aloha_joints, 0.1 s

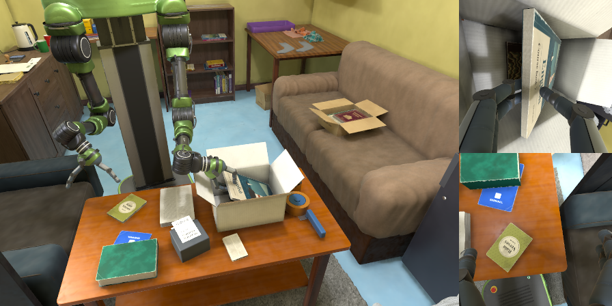R joints 24 -19 133 42 -96 82, 409 -277 174, 40 -13 -91, -23 -97 3, 126, tips 0 -96 131, 12 95 133, -12 96 133. L joints -17 24 71 -76 -96 -94, 629 249 163, 12 56 -82, 18 80 58, 18, tips 0 15 144, 12 -21 145, -12 -20 146. Torso joints 460. Base. Camera 1460 -109 956, -75 32 -58, 40 92 -2
[-0.294, 0.417, 1.239, -1.320, -1.668, -1.634, 0.15, 0.000, 0.015, 0.144, 0.012, -0.021, 0.145, -0.012, -0.020, 0.146, 0.412, -0.334, 2.323, 0.737, -1.668, 1.426, 1.00, 0.000, -0.096, 0.131, 0.012, 0.095, 0.133, -0.012, 0.096, 0.133, 0.460, 0.000, 0.000, 0.000]

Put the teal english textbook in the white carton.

[-0.253, 0.413, 1.276, -1.164, -1.652, -1.666, 0.34, 0.000, 0.026, 0.145, 0.012, -0.033, 0.146, -0.012, -0.032, 0.147, 0.412, -0.335, 2.323, 0.737, -1.668, 1.426, 1.00, 0.000, -0.097, 0.131, 0.012, 0.096, 0.132, -0.012, 0.095, 0.132, 0.460, 0.000, 0.000, 0.000]
